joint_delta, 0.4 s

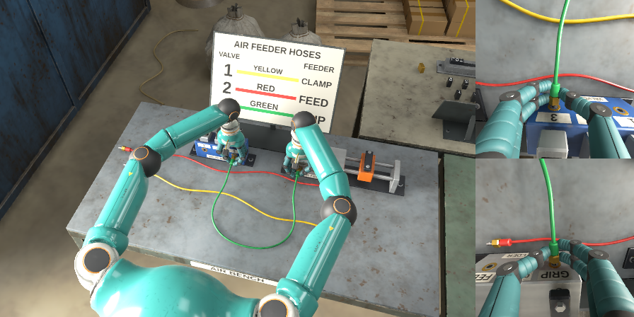R joints 116 45 -68 56 90 -98 -56, 654 -157 57, 0 0 -100, -5 100 1, 8, tips 0 -14 144, 12 11 145, -12 12 146. L joints 121 35 -73 50 94 -97 -44, 644 72 55, -3 -1 -100, -6 100 -1, 8, tips 0 12 144, 12 -12 146, -12 -13 146. Torso joints 368. Base. Camera -278 -295 1246, 60 23 -77, 31 -95 -4

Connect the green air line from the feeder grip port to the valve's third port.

R511459496405488509446492t500530482i500477488m500476488 L510453496387489501435492t500470481i500524488m500524488 B500500500
